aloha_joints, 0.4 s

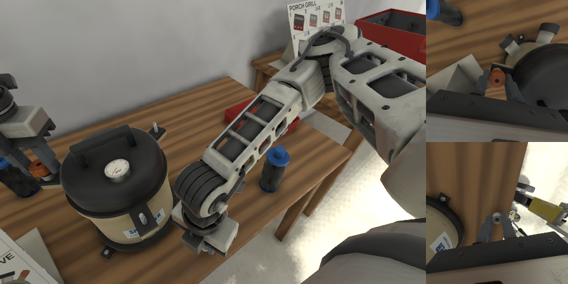R joints 88 32 -119 132 -113 69 -15, 259 -103 47, -1 0 -100, -87 -49 1, 21. L joints 104 30 -106 90 102 -81 36, 482 126 198, 0 0 -100, -36 -93 0, 34. Torso joints 371. Base. Camera 112 -39 507, 62 -34 -70, -48 -88 0
[1.820, 0.527, -1.851, 1.571, 1.789, -1.417, 0.625, 0.31, 1.529, 0.562, -2.080, 2.308, -1.966, 1.210, -0.256, 0.19, 0.371, 0.000, 0.000, 0.000]

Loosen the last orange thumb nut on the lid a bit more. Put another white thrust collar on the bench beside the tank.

[1.877, 0.504, -1.929, 1.560, 1.843, -1.384, 1.581, 0.22, 1.445, 0.533, -2.127, 2.241, -2.069, 1.172, -0.244, 0.00, 0.372, 0.000, 0.000, 0.000]
